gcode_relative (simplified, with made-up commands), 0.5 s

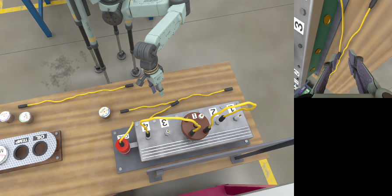R 730 -64 137, 34 6 -94, -94 -8 -34, 32. Base. Camera 1036 -333 1022, -32 21 -92, 57 82 -1

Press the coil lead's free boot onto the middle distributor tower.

G91 G1 X56.3 Y42.7 Z-59.0 A5.9 B17.7 C-14.8 S32.1
